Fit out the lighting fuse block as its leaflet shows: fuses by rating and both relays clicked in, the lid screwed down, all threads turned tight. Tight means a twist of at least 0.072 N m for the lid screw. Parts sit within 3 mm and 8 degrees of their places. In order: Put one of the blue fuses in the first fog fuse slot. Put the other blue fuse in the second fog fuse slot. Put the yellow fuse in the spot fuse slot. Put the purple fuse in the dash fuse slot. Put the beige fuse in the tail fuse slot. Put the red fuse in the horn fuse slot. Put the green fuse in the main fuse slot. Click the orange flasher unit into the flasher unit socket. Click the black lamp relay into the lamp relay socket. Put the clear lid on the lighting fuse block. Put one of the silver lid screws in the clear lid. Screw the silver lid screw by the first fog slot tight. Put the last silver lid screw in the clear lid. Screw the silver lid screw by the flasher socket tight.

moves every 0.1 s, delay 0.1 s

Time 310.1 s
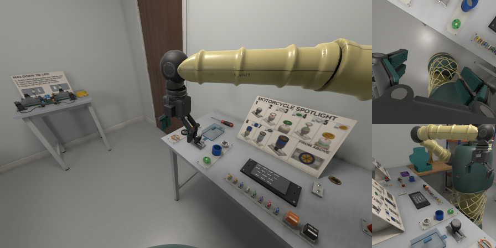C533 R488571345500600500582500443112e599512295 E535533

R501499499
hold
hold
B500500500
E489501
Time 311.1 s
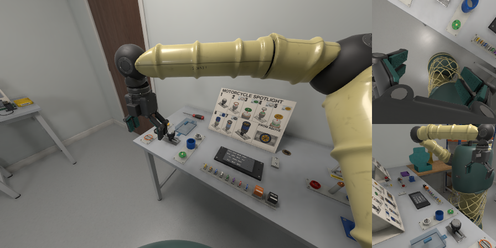C535 R453570338500600500596500470112e573511325 E517535

E371515
E390513
E421509
hold
hold
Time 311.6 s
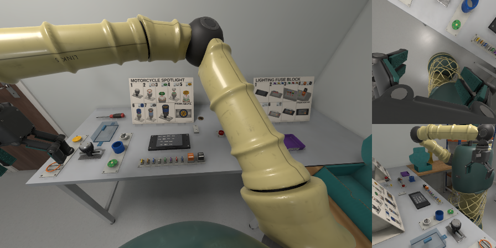C539 R398568295500600500595500530112e504510353 E482539

hold
hold
hold
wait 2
R507503507500501500494
R515508514500502500481
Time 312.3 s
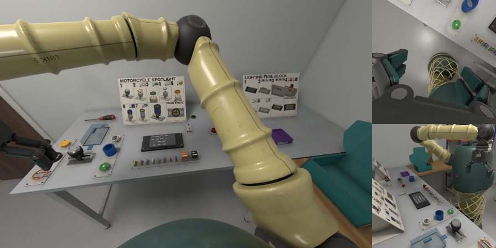C539 R396568292500600500594500534112e499510353 E480539

R523512523500502500500
R529515529500503500480
R533517533500504500500
R536519536500505500480
R537520536500505499500
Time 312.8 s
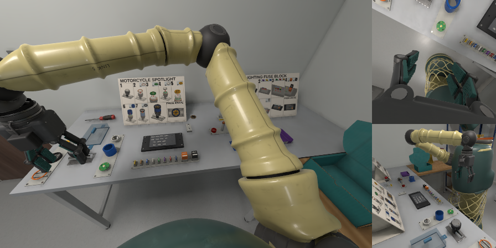C539 R411576307499600500596501528074e515514362 E480539

R537520536500504499481
R536519536500504499500
R537519537500504499481
R537520537500504500500
R536520536500505500482
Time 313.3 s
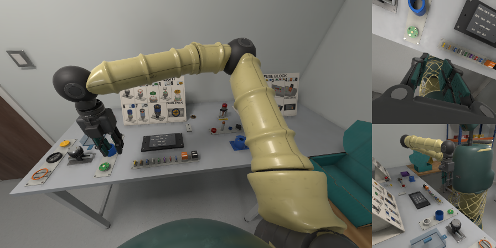C539 R432587327500600500598500520032e541523370 E480539

R531521530501505499500
R525522524501504499496
R517521518
R512521512e513516505
R507523507
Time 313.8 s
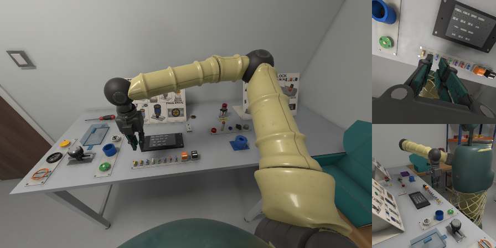C539 R446599341500600500599500514016e561532373 E480539

R504525504
R502526502
R500526500
R500522499
R500516500
